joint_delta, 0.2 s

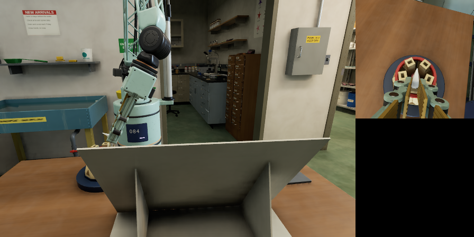R joints -13 29 130 124 -36 -36, 613 -36 151, 9 -48 -87, -99 -16 -1, 13. Torso joints 155. Camera 1265 103 399, -95 12 -29, 13 99 -2

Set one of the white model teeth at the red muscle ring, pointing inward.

R496509504478501535487
